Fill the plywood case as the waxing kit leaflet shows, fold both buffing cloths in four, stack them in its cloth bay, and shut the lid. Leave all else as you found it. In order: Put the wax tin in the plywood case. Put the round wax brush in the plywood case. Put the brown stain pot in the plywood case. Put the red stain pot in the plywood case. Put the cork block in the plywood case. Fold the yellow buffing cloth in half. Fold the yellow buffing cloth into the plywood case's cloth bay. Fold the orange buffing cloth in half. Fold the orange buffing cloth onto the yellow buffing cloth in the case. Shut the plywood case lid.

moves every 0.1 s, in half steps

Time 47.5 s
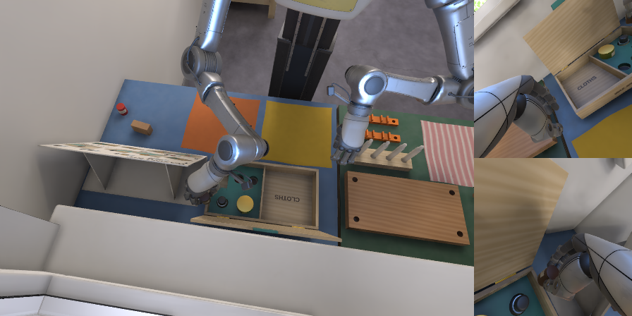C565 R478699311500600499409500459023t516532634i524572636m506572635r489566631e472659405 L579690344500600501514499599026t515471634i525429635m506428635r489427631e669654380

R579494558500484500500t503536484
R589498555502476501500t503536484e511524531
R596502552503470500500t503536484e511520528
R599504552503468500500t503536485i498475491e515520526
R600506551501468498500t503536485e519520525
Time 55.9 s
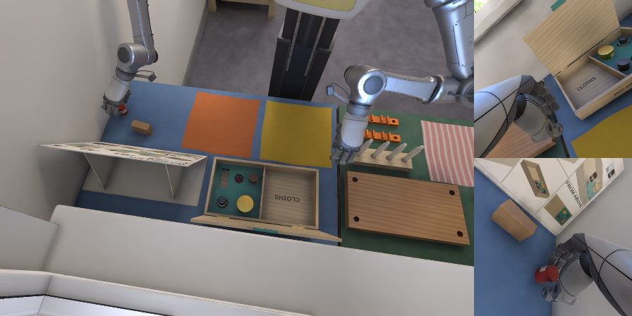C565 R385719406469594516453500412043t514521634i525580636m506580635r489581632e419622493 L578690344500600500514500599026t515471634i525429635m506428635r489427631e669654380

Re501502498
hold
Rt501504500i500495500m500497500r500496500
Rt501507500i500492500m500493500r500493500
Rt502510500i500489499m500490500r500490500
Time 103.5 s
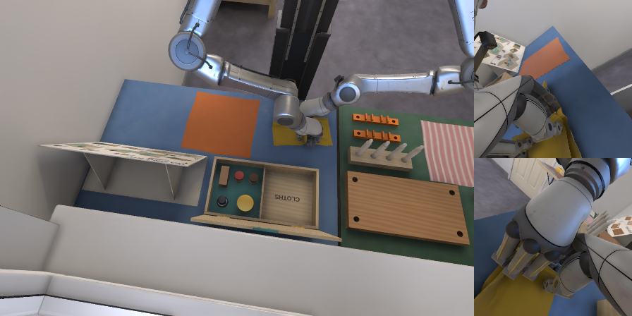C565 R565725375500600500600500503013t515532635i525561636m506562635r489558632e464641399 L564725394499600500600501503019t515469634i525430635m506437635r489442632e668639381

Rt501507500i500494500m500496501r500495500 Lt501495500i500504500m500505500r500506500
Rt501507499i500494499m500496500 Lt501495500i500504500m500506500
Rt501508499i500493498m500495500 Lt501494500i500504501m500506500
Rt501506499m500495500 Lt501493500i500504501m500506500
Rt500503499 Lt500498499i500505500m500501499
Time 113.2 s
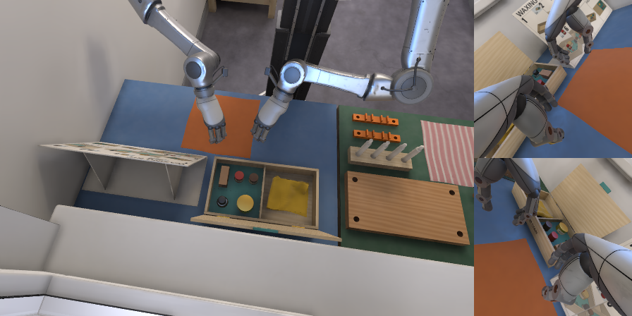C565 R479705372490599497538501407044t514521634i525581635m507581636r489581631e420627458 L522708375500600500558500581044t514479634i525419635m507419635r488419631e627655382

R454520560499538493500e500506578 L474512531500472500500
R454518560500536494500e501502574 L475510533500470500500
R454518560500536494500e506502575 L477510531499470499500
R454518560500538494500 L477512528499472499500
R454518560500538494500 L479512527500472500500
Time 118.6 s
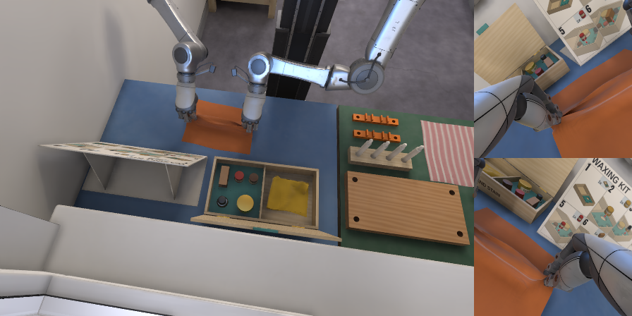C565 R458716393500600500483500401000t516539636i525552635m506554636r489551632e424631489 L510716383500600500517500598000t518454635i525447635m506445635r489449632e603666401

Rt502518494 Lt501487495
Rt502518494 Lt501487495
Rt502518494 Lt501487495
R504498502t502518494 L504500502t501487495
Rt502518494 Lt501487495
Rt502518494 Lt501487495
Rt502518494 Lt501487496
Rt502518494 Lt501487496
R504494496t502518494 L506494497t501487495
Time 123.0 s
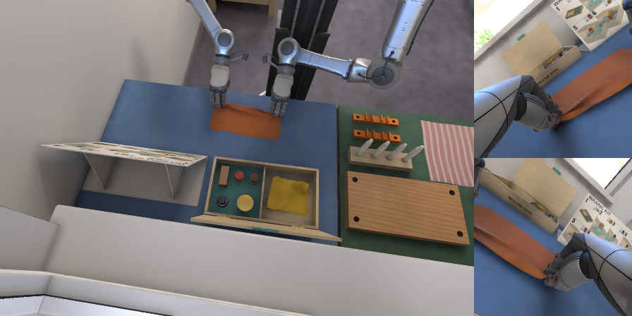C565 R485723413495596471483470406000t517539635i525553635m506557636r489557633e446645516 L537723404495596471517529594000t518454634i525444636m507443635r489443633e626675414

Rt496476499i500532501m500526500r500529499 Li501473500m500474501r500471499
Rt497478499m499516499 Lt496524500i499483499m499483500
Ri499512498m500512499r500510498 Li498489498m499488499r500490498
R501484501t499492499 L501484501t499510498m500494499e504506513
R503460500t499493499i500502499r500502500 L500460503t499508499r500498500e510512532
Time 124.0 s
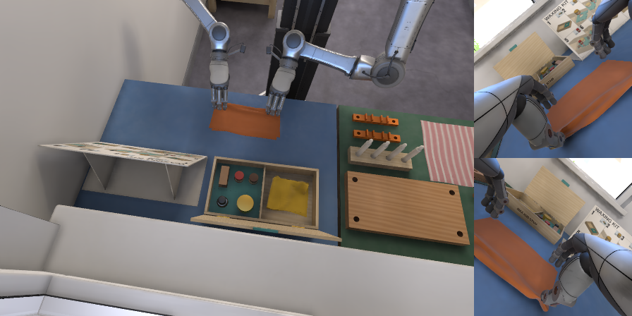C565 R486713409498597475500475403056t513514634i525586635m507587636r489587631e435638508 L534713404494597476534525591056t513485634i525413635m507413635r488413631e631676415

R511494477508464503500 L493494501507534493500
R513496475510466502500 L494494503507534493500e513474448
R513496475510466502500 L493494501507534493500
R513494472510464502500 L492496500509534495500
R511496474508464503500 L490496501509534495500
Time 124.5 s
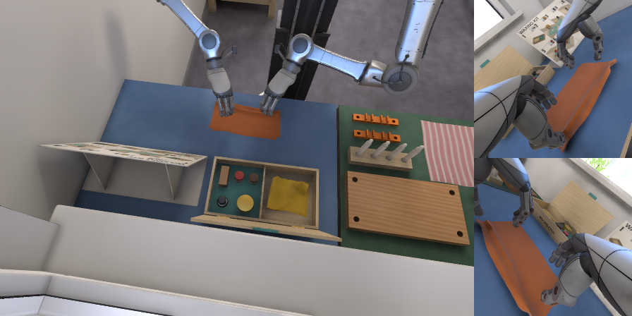C565 R490713402502599483533484407056t513515634i525586635m507587636r489587631e423630489 L532713404494599485562516576056t513485634i525413635m507413635r488413631e634669402

R513496475510466505500 L490496501509534495500e502466445
R514496477511466503500 L490496501507534493500e498464443
R514496477510466502500 L489498499507534493500e496462447
R514496477510464502500 L487498501509534495500e493462447
R514496480510464505500 L489496502509534495500e490458447
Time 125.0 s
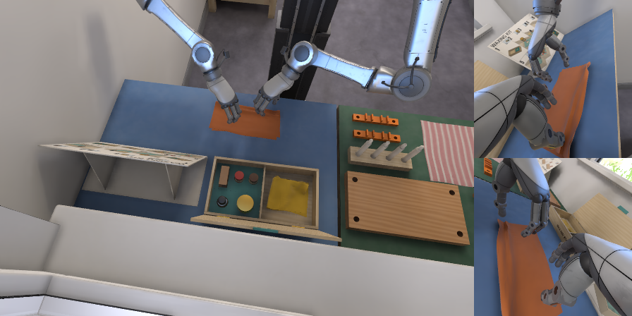C565 R493713396502600492562493422056t513515634i525586635m507587636r489587631e417621465 L528712404496600493584507553056t513485634i525413635m507413635r488413631e634660388

R515498481510466505500 L489498502509534495500e486456448
R518498481510466502500 L486498502507534496500
R521500481508464500500 L483500502506534495500
R525500480504464502500 L477502504504534496500
R529502482501464501500 L471502507503536500500
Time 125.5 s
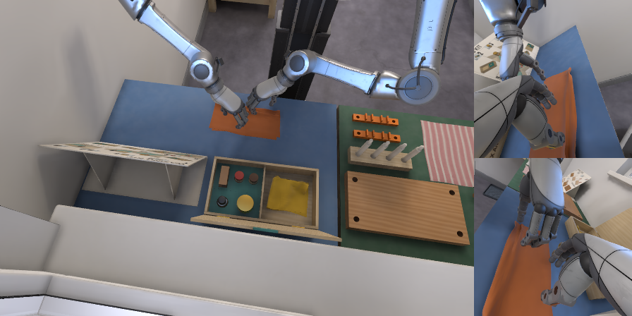C565 R497713391500600499584499446056t513515634i525586635m507587636r489587631e417611441 L523713405501600500597500524056t513485634i525413635m507413635r488413631e628649376

R535504488503464500500 L468504507501536501500
R536506492503464500500 L468506507500536500500
R534510493500464500500 L471510507500536500500e448454469
R531510496500464500500 L474512507501536501500e446452470
R526524499500472500500 L478524506501528501500e458474486
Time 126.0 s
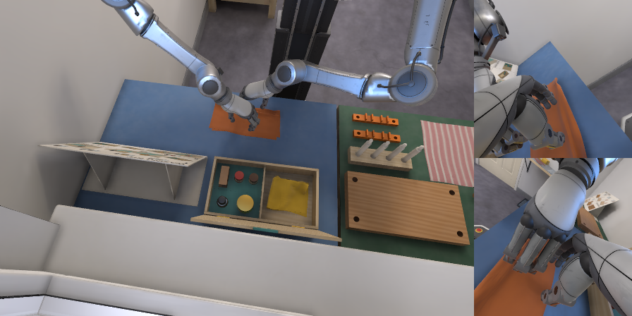C565 R506716388500600500597500477056t513515634i525586635m507587636r489587631e425605418 L515716406500600500599500490056t513485634i525413635m507413635r488413631e615638367

R521542497500486500500 L483542505500514500500e470506508
R517546501 L489546502e483522517
R508536503 L496536504e493522517
R504520504 L501520504
R501508501 L504508502
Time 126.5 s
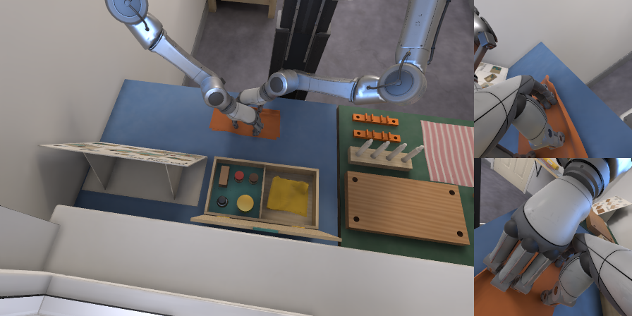C565 R509725388501600500599499483056t513514634i525586635m507586635r489587631e429612414 L512725407500600500599500484056t513485634i525414635m507414635r488413631e611641370

Rm500501500
Rt500501500 L503504500500500500500i500500501m500500501
Rm500501500 Lm500499501
Rt501504500i500496500m500496501r500496500 Lt501496501i500504501m500503501r500504500
Rt501505500i500495500r500495500 Lt501495500i500505500m500505500r500505500
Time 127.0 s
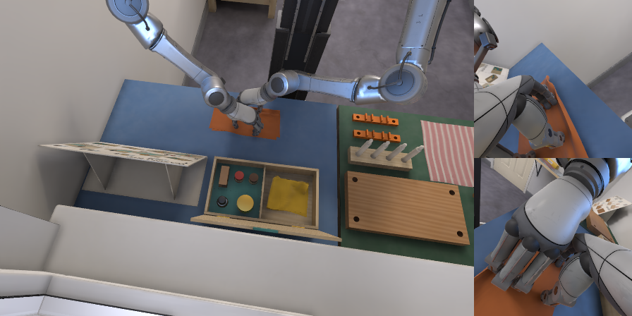C565 R509725388500600500599500483054t513514634i525585635m506585635r489586632e429612414 L512725407499600500599501483053t513484634i525415636m506414635r489414631e612641370

Rr500495500 Li500505500r500505500
Rt501505500i500495500m500495500r500495500 Lt501496500i500506500m500505500r500505500
Rt501505500i500495500m500495500r500495500 Lt501496500i500505500m500505500r500505500
Ri500495500r500495500 Li500506500r500505500
Rt501505500i500495500m500496500r500495500 Lt501496500i500506500m500505500r500505500
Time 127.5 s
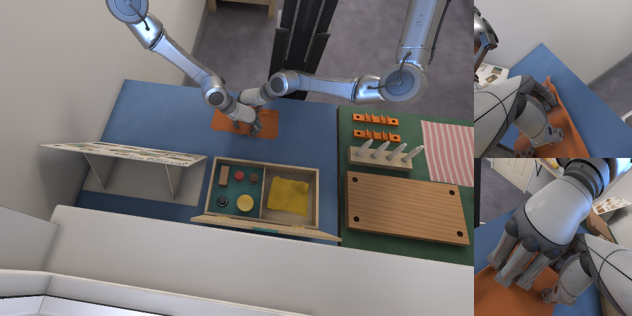C565 R509725387500600500599500483045t513517634i525578635m506578635r489578632e429612414 L512725407499600500599501483042t514479634i525420636m506421635r489422631e612641370

Rt501505500i500495500m500496500r500495500 Li500506500m500505500r500505500
Rt501505500i500495500m500496501r500495500 Lt501496500i500506500r500505500
Rt501506500i500495500m500496501r500494500 Lt501496500i500506500m500505500r500505500
Rt501506500i500495500m500496501r500494500 Lt501496500i500506500m500505500r500505500
Rt501506500i500495500m500495500r500494500 Lt501496500i500506500m500505500r500505500
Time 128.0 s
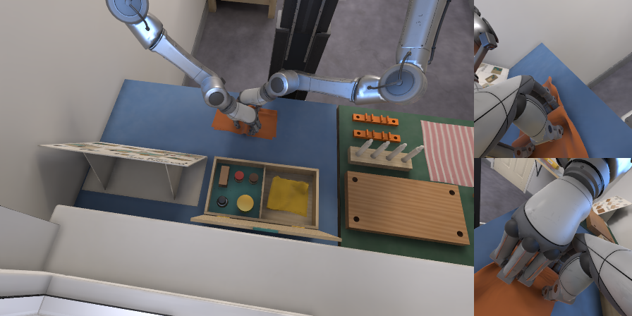C565 R509725388500600500599500483033t514522634i525571635m507572635r489569632e429612414 L512725407499600500599501483029t515474634i525428636m507428635r489430632e612641370

Rt501506500i500495500m500495500r500494500 Lt501496500i500506500m500505500r500505500
Rt501506500i500495500m500495500r500494500 Lt501496500i500506500m500505500r500505500
R501506501t501507500i500495500m500496500r500494500 Lt501496500i500506500m500505500r500506500
Rt501507500i500495500m500496500r500494500 Lt501496500i500506500m500505500r500506500
Rt501507500i500495500m500496501r500494500 Lt501496500i500506500m500505500r500506500
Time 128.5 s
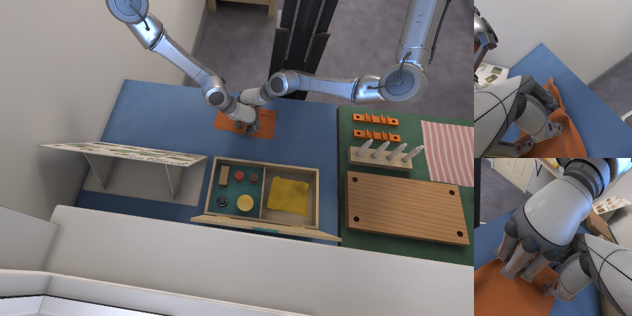C565 R509725387500600500599500483021t515528635i525564635m507565635r489560632e429612414 L512725407499600500599501483016t515469634i525437636m507436635r489438632e611641370

Rt501507500i499495500m500496501r500494500 Lt501496500i500506500m500505500r500506500
Rt501507500i499495500m500496500r500494500 Lt501496500i500506500m500505500r500506500
Rt501507500i500495500m500495500r500494500 Lt501495500i500506500m500505500r500506500
Rt501508500i500494500m500495500 Lt501495500i500506500m500505500r500506499
Rt501508499i500494499m500495500 Lt501495500i500506499m500505500
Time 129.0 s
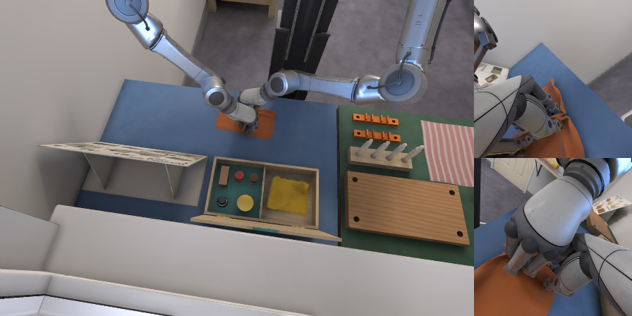C565 R509725387500600500599500483006t516535635i525557636m507558635r489552632e429612414 L512725407500600500599500483004t516464635i525445636m507443636r489447632e611641370

Rt501503499i500494499m500495500 Lt501494500m500505500
Ri500494499m500495500 Lt500497500m500506500
Rt501504499i500496499m500497500 Lt501494499i499504499m500502499r500501500
Rt501509498i499498499m500500499 Lt501489497i498506498m500503498
Rt502515497i498496499m499499499 Lt502484495i497508497m499504497
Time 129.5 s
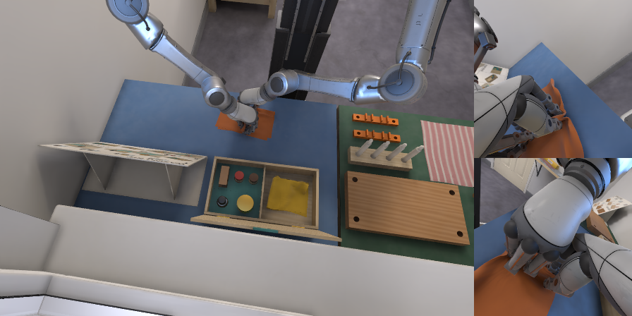C565 R509725388500600500599500483002t516535635i525552635m507554635r489551632e429612414 L512725407500600500599500483002t516464635i526447635m507444636r489448632e611641370

Rt502518496i498495498m499497499 Lt502484495
Rt502517496 Lt502484495
Rt502515495m500496498 Lt502484495
Rt502516495i498492497 Lt502484496
Rt502516495 Lt502484496
R500490500t502515495 L504490502t502484495
R500466500t502515495 L504464502t502484495
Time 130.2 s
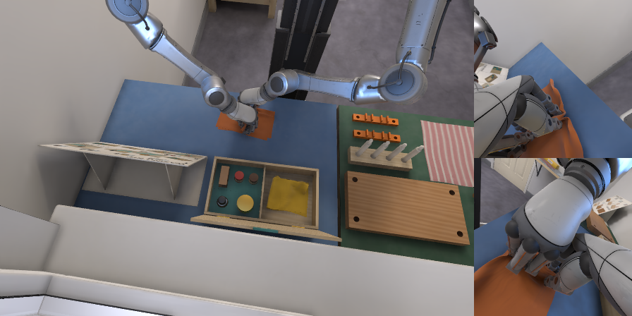C565 R509724388500600500599500483001t516538635i525555636m507556636r489551632e429611414 L512724407500600500599500483001t516463635i525447635m506444636r489448632e611640370

R500446500500500500500t502515496 L501446501t502484495
R503440503t502515496 L503440503t502484495
R503456503t502515496 L503456503t502485495
R503480503t502515496 L503480503t502485495
Rt502515495m500494498 Lt502485495
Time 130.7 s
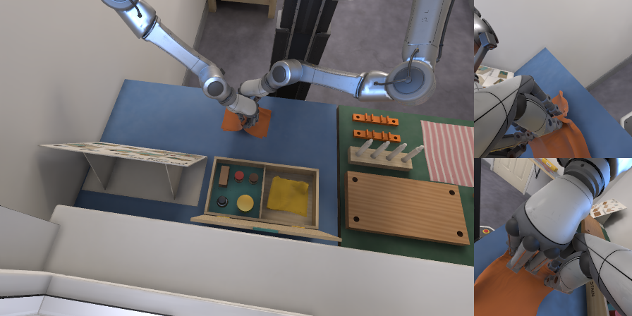C565 R509713388500600500599500483001t516539635i525555636m507556636r489551632e427602413 L512713407500600500599500484001t516463635i525447635m506444636r489448632e612634365

Rt502515495 Lt502484495
Rt502515495 Lt502484496
Rt502515495 Lt502484496
R503498503t502515495 L503498503t502484495
R503474503t502515495i498491497 L503474503t502485495i498509497
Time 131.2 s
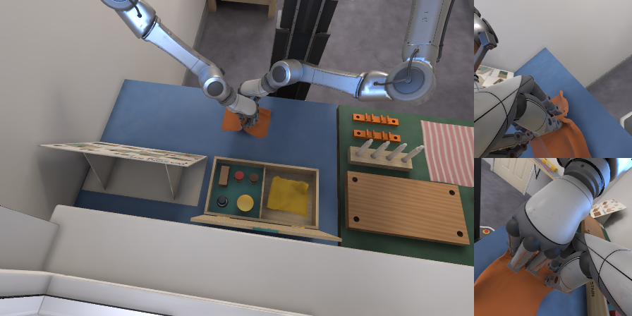C565 R509713388500600500599500483001t516538635i525555636m507556636r489551632e427602413 L512712407500600500599500484001t516463635i525447635m506444636r489448632e611634365

R503444500t502515495 L501444501t502485495e493458477
R504418496t502515495 L503418497t502485495e493436466
R508404491t502516495 L508402491t502485495e498422462
R520408469499500501500t502516495m499493497 L520408469497500500500t502485495e516416461
R533422444496498501500t502516495 L533424444496500501500t502485495e535414464
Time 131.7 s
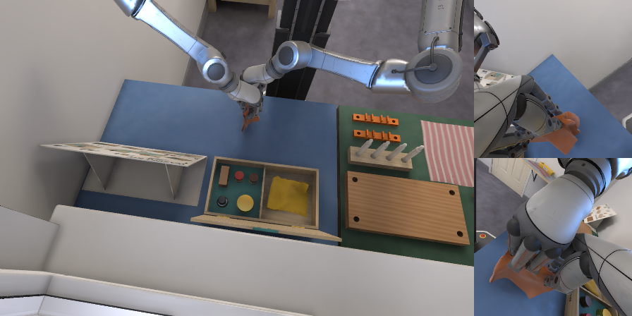C565 R511691383500600498599500483001t516538635i525553635m507556637r489551632e427583410 L514690402500600498599500484001t516463635i526447635m506444636r489448632e612618357

R544440423496498501500t502516495 L543442425496498501500t502484496
R547454412494498503500t502516495 L547454415493498501500t502484496
R549462411491498502500t502516495 L547462412493500501500t502484496
R547468412491500502500t502516495 L547468412493500501500t502485495
R549476411493500501500t502516495 L549478411492498500500t502485495
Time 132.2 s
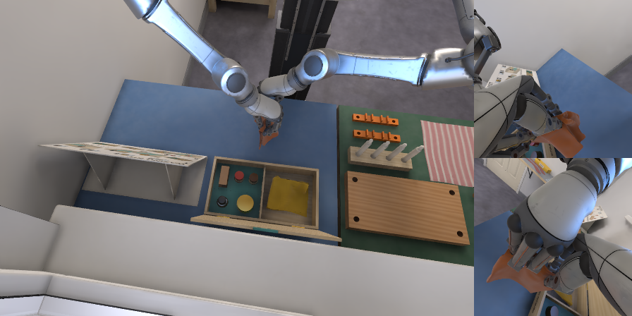C565 R524680359499600493599500484001t516538635i525553635m507556637r489551632e441571395 L527680378498600492599500484001t516463635i526447635m506444636r489448632e628598351

R550486409492498500500t502516495 L550488409492498500500t502485495
R552492408490498501500t502516495 L551494407493498501500t502485495e548450500
R552496405490500501500t502516495 L551496407493498501500t502485495e542454502
R551498407490500501500t502516495 L552498408492498500500t502485495e535458503
R549498408490498501500t502516495 L549498408490498501500t502485495e527458503
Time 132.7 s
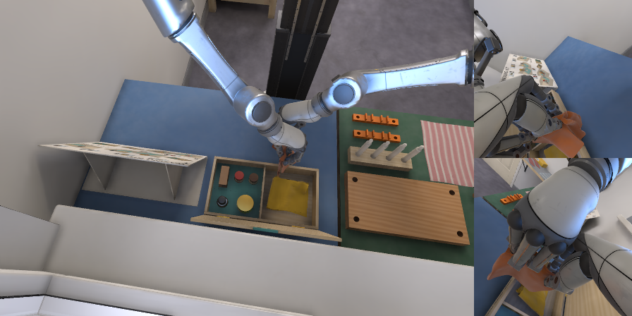C565 R538679333498599486599500486001t516538635i525553635m507556637r489551632e459569380 L541679352498599485599500486001t516463635i526447635m506444636r489448632e641586352

R549500408490498501500t502516495 L549498408491498502500t502485495e524458503
R550500409490500501500t502516495 L550498409493498501500t502485495e514462504
R552504414490500501500t502516495 L552506414492498500500t502484496
R552516424492498500500t502516495 L554516422493498498500t502484496
R554532449493498498500t502516495 L557532449495498497500t502484495
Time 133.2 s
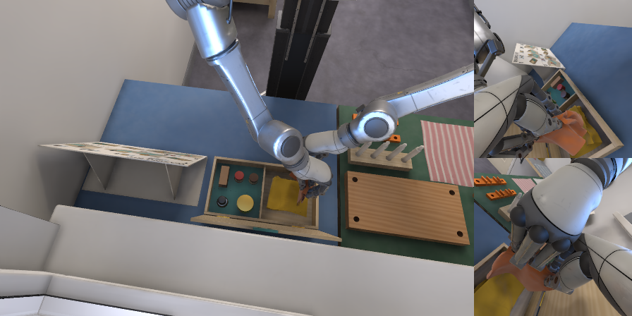C565 R552681309499598479599499488001t516538635i525553635m507556637r489551632e482573371 L555681329498598479599499487001t516463635i526447635m506444636r489448632e647578353

R557546476496500496500t502516495 L557544476496498493500t502485495
R560544492497500494500t502516495 L560544492t502485495
R558532496497498494500t502516495 L558530496497498494500t502485495
R528528502496498496500t502516495 L533528500t502485495
R490534507497500497500t502516495 L491532505t502485495
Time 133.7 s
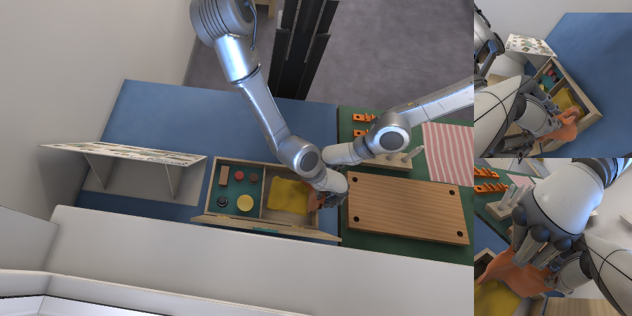C565 R565691307503598478599495489001t516538635i525553635m507556637r489551632e493586368 L568692326502597477599495489001t516463635i526447635m506444636r489448632e653582355

R458536508t502516495 L458534508500500497500t502485495
R444536510t502516495 L444534510t502484495
R443538511t502516495 L443536511t502484495
R444542512t502516495 L447542513t502484495
R450544513t502516495 L451544511t502484495
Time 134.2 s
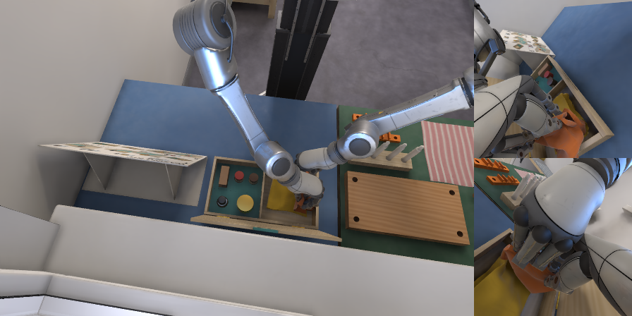C565 R551703309503597478599494488001t516538635i525553635m507556637r489551632e483596371 L554703328504597478599494489001t516463635i526447635m506444636r489448632e643594353

R453546510t502516495 L451546511t502484495
R454546509499500499500t502516495 L456546510499500499500t502484495
R458544508499498496500t502516495 L460544509497498497500t502484495
R460540509499498493500t502516495 L460540509497498494500t502484495
R460534509498498491500t502516495 L458534510498498491500t502484495
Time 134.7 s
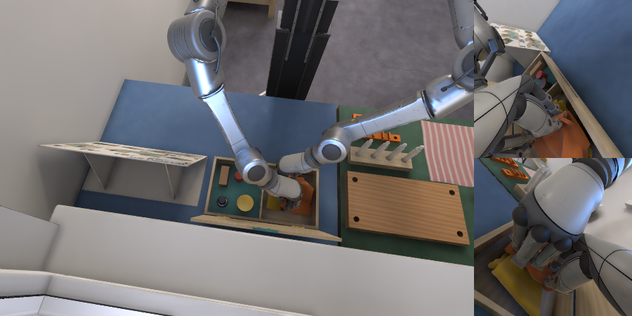C565 R541714310507597477599491489001t516538635i525553635m507556637r489551632e477607375 L543714329506597477599491489001t516463635i526447635m506444636r489448632e630606353

R461518508498498486500t502516495 L461516508497496484500t502484495
R467498508497496479500t502516495 L467498508495496480500t502484495
R478490506497496484500t502516495 L478490506497496484500t502484495
Rt502516495 L493492504t502484495m500505498
Rt502516495 Lt502484495
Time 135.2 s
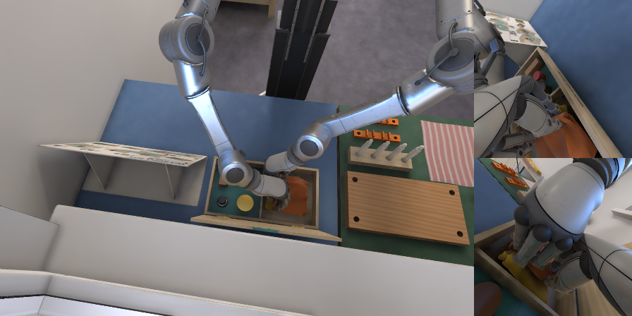C565 R534715311519595476597479492001t516538635i525553635m507556637r489551632e471613379 L536715330519595476597478492001t516463635i526447635m506445636r489448632e615602352

R504498502500500500500t502516495 Lt502484495
Rt502516495 Lt502484496
R500498503t502516495 Lt502484496
Rt502516495 Lt502484495
Rt502516495 L500498506t502485495
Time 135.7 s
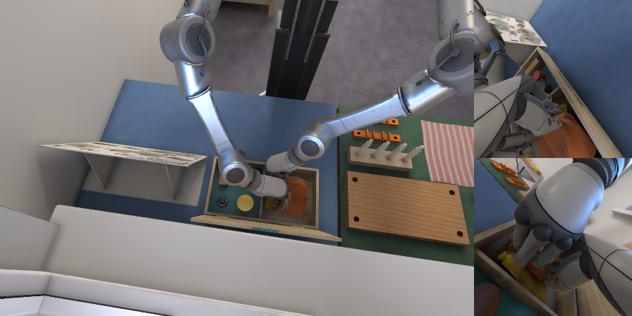C565 R534715311519595476597479492001t516538635i525553635m507556637r489551632e471613379 L536715330519595476597479492001t516463635i526447635m506444636r489448632e615602352

Rt502516495 L501498507t502485495
Rt502516495 Lt502485495
Rt502516495 Lt502484495
Rt502516495 Lt502484495
Rt502516495 Lt502484495
Rt502514496i498494498m499495497r500502500 Lt501486496i498506498m500504498r500499500
Rt500503498i500506501m500506499r500512501 L501496504t500497498i500494501m500493500r500491501
Rt498487499i501521501m500521499r500524501 Lt498513499i502478502m500484500r500479501
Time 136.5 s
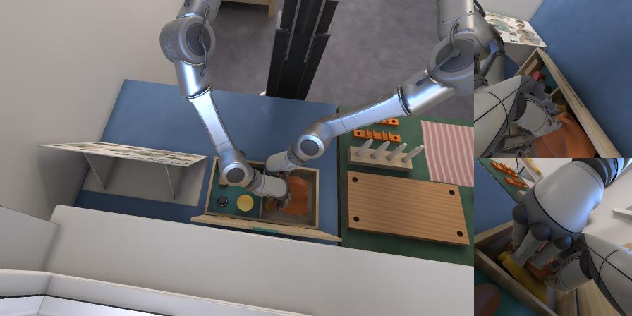C565 R534715311519595476597479492001t516538635i525554636m507557636r489554632e471613379 L536715331519595476597479492002t516462635i525446636m507443636r488445632e615603352

Rt497479499i501527501m500526499r500533501 L501496501t497520499i501473501m500472501r500470499
R503488503501500504500t496478499i500527498r500523499 L503490500501502504500t497521500i500478500m500479499r500475499
R505470503502504517500t498488500i499516498m499512500 L504472502502504517500i498485498m500486499r500487499
R508452503504506529500 L508456503504506529500t499504500i498493499r500496499
R507444505505508536500m500502500 L513448502505508533500i499496499
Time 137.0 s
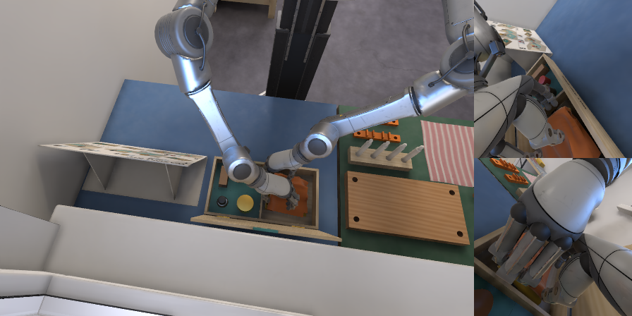C565 R534710311508597477599490490051t513517634i525585635m506584636r489585632e471604377 L536710331508597477599489489051t513483634i525416636m507416635r488415632e625603352

R498444507507510534500 L515446502505504533500
R475448514506510527500 L518448505507496529500
R448452523503512519500 L519452510510486523500
R420458531502514511500 L519456512512476516500
R407466543503516506500 L522460513515470511500
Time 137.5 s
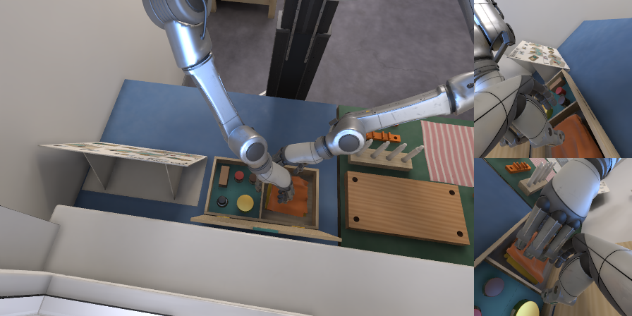C565 R523697315483597481597512479052t513517634i525585635m507585635r489585632e469581375 L540697332486598483599513498052t513483634i525415635m507415635r488415631e646609357

R408474556503520500500 L523462511515468508500
R413482565504524496500 L522462510515468508500
R421490576506528492500 L517464504515468508500
R429498585506532489500 L510466496512468511500
R433502587506534486500 L502466490502468511500
